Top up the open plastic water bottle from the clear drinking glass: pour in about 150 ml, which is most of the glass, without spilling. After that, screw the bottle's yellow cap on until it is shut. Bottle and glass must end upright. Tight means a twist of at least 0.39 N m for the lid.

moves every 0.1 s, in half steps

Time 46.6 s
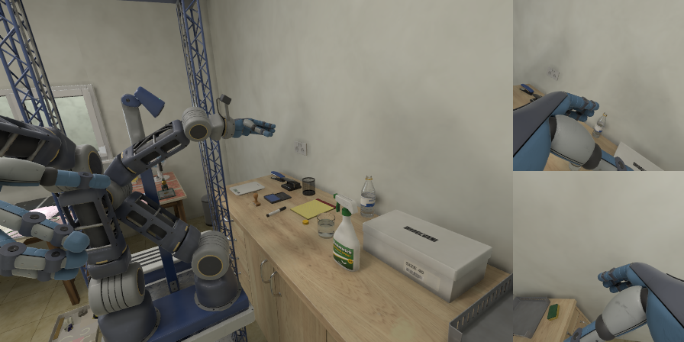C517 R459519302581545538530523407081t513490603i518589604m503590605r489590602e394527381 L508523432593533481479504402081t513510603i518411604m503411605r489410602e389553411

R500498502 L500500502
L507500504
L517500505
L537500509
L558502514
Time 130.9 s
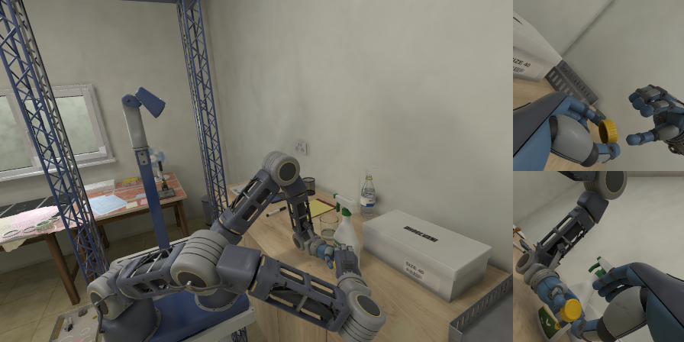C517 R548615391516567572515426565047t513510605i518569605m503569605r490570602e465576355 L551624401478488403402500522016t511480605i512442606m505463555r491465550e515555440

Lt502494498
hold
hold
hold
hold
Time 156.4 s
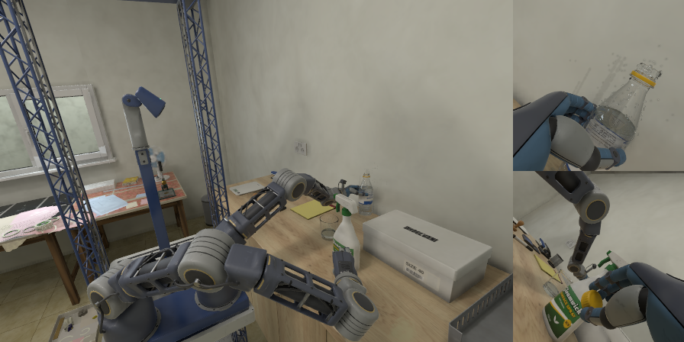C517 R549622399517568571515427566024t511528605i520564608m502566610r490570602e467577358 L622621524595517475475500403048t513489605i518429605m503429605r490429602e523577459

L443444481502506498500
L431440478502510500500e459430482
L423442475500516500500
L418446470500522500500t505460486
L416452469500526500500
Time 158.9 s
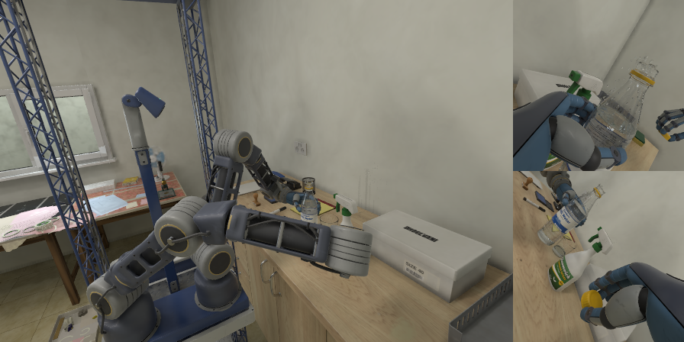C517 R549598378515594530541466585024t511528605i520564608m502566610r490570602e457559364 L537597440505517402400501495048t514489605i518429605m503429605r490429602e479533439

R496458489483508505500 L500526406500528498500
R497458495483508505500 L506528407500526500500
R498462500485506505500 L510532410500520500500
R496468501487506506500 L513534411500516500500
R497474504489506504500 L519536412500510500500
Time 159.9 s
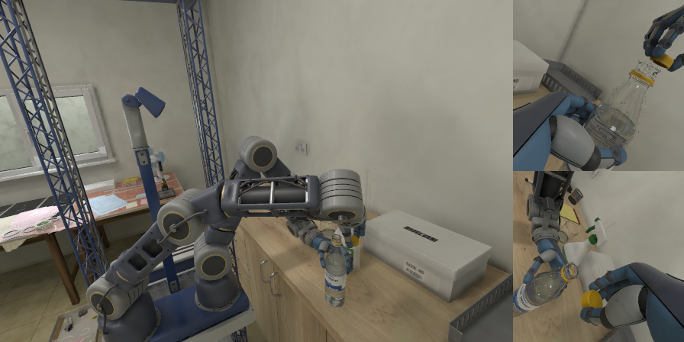C517 R549586376511599509549486586024t511528605i520564608m502566610r490570602e457557370 L546618391481517403402502520048t514489605i518429605m503429605r490429602e499540430

R499512506500492500500 L519534455
R498518508500488500500 L514528468
R496522507500484500500 L508518481
R496524509500482500500 L504510491
R496522507500484500500 L501504496
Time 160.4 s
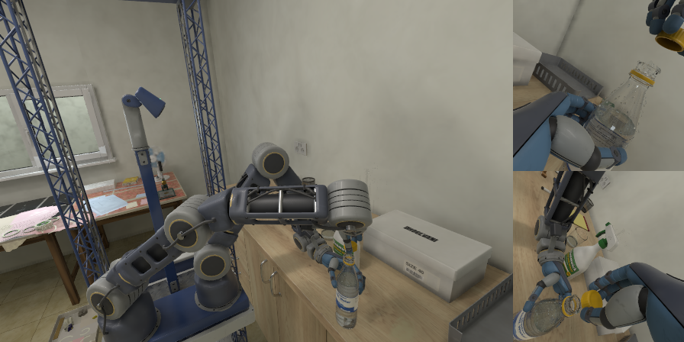C517 R549591378509599511539487591024t511528605i520564608m502566610r490570602e460561369 L550626383481517403402502520048t514489605i518429605m503429605r490429602e506545429

R496520507500486500500 L498502500
R497512506500490500500
R497506504500494500500
hold
R498498502
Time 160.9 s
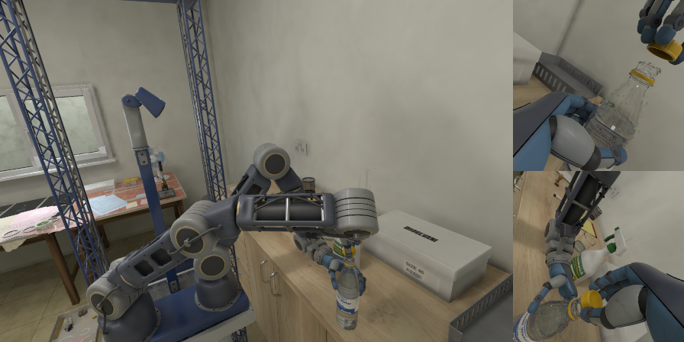C517 R549595379508599511531487594024t511528605i520564608m502566610r490570602e463564368 L550626383481517403402502520048t515489605i518429605m503429605r490429602e507546429

hold
hold
R500506502
R502514502
R502514502
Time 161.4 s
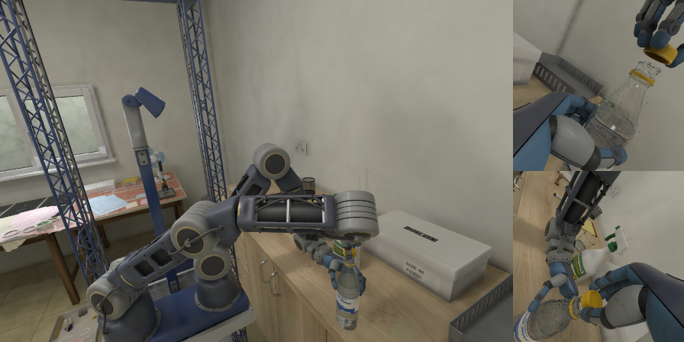C517 R549596379508599511531487594024t511528605i520564608m502566610r490570602e463565369 L550626383481517403402502520048t515489605i518429605m503429605r490429602e507546429

R500510502
R498506502
hold
hold
Lt502460486i499526495m501515497
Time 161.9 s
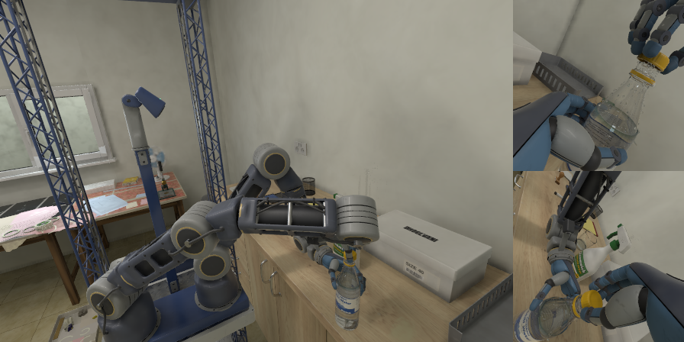C517 R550598379508599511531487594024t511528605i520564608m502566610r490570602e463565369 L550626383481517403402502520048t515489605i518429605m503429605r490429602e507546429

hold
hold
hold
hold
R496500501
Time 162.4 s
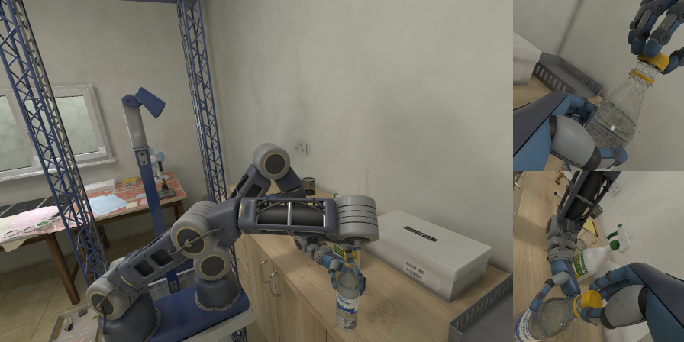C517 R550598379508599511531487594024t511528605i520564608m502566610r490570602e463565369 L550626383481517403402502520048t515489605i517429605m503429605r490430602e507546429

R496504501
R498504502
R498504502
R498504502
R498502502
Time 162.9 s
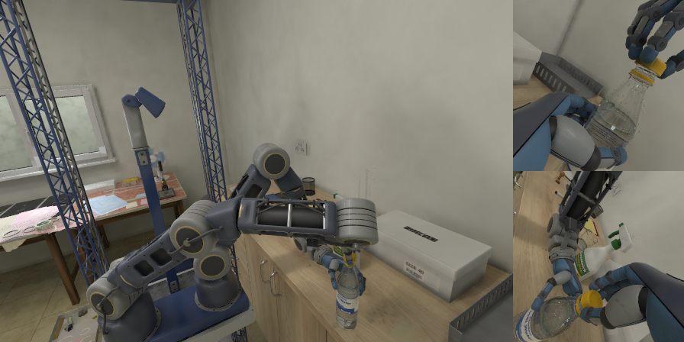C517 R550600379508599511531487594024t511528605i520564608m502566610r490570602e463564369 L550626383481517403402502520048t515489605i517429605m503429605r490430602e507546429

R498502502
hold
hold
hold
hold
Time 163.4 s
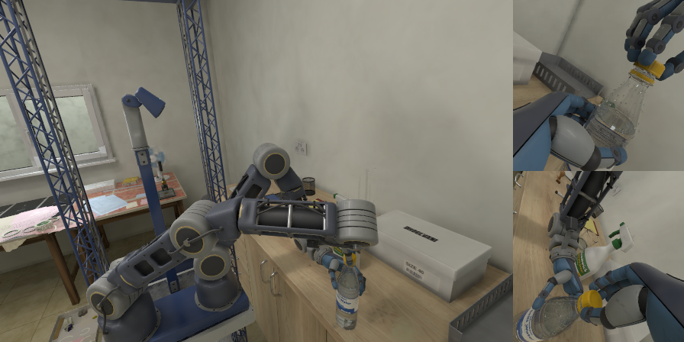C517 R550600379508599511531487594024t511528605i520565608m502566610r490570602e463564369 L550626383481517403402502520048t515489605i517429605m503429605r490430602e507546429

hold
Re496500489
R498500502e494502478
Re495504475
Re495504475
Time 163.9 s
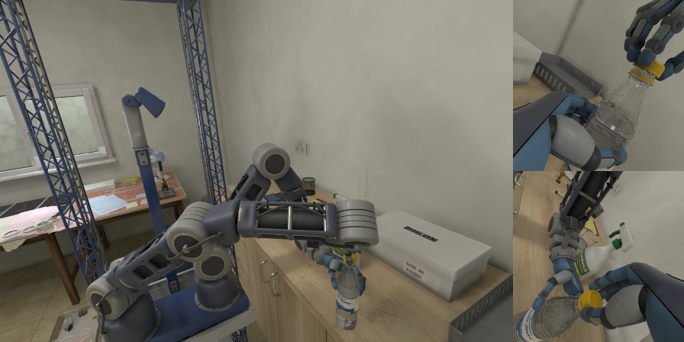C517 R550600379508599511531487594024t511529605i520565608m502566610r490570602e462564365 L550626383481517403402502520048t515489605i517429605m503429605r490430602e507546429

Re496506477
Re496508477
Re496510477
Re498510477
R498498502e498512477
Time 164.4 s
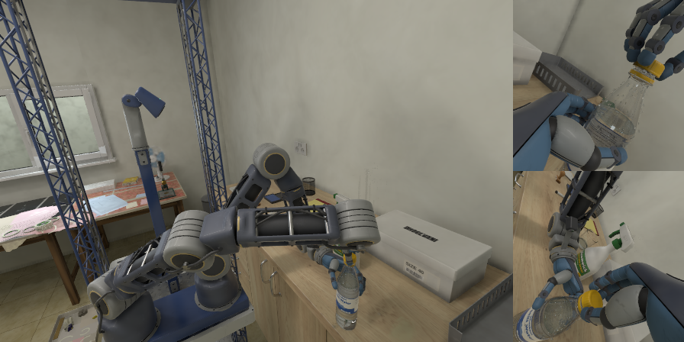C517 R550600379508599511531487594024t511529605i520565608m502566610r490570602e461566359 L550626383481517403402502520048t515489605i517429605m503429605r490430602e507545429

Re498514477
Re500514478
Re500514480
Re502516480
Re502518480
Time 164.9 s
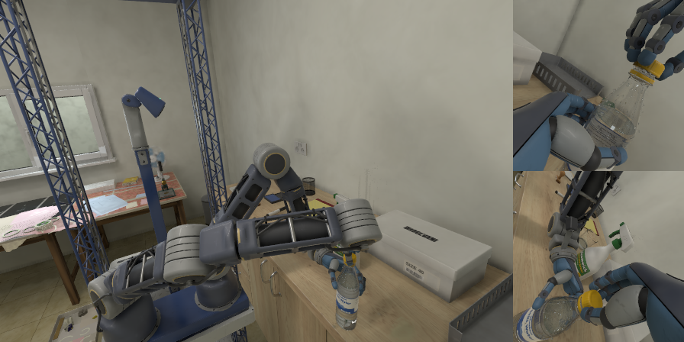C517 R550600379508599511531487594024t511529605i520565608m502566610r490570602e461570353 L550626383481517403402502520048t515489605i517429605m503429605r490430602e507545429

Re502520480
R498498502500504500500
R496498501500512500500e483492482
R495498503500522498500
R495498503500532498500
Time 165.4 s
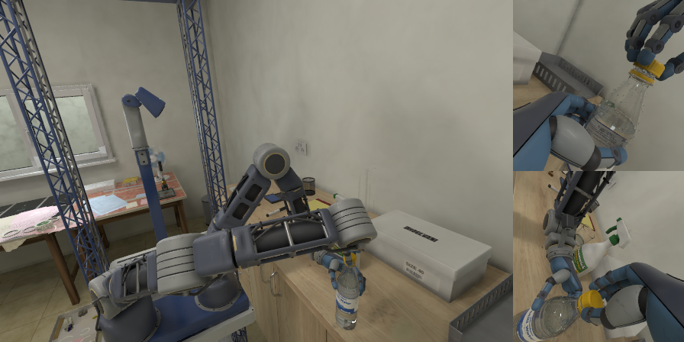C517 R549600379510599511540486591024t510529605i520565608m502566610r490570602e457570347 L550626383481517403402502520048t515489605i517429605m503429605r490430602e507545429

R495498505500536500500
R495498505500538500500
R495498505500538500500
R495498503500538500500
R497500504500540500500t501507499
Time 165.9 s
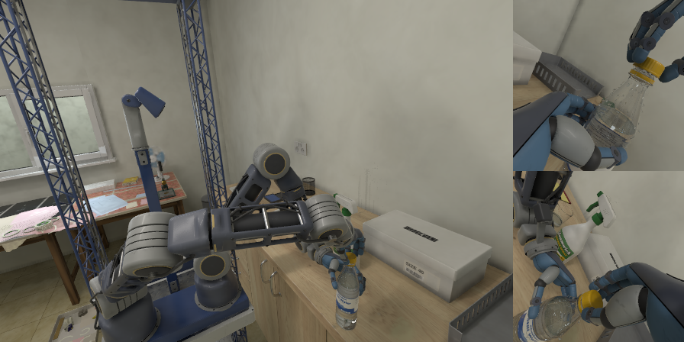C517 R549601380512599507569487571024t510529605i520565608m502566610r490570602e447557348 L550626383481517403402502520048t515489605i517429605m503429605r490430602e507546429

R497498506500540498500t502509498
R497498506500538498500t502511498
R497500506500538500500
R496500507500538500500t503512497
R496500507498538500500t503511498
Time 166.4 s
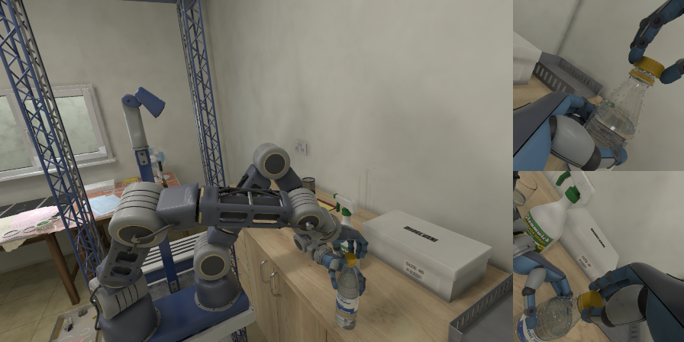C517 R549601381514599502590486541024t509529606i520564608m502566610r490570602e440546358 L550626383481517403402502520048t515490605i517429605m503429605r490430602e507545429

R499500506500538500500
R499500506500538500500
R499500506500538500500
R499500506500538500500
R499500506500538500500
